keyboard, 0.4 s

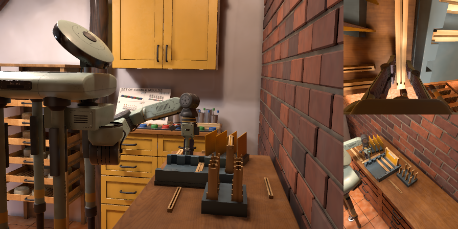R 75 374 1531, -2 99 -15, -17 -15 -97, 24. Base. Camera 411, 0 12 99, 100 -2 0

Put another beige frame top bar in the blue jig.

> d1 r25 w4 x24
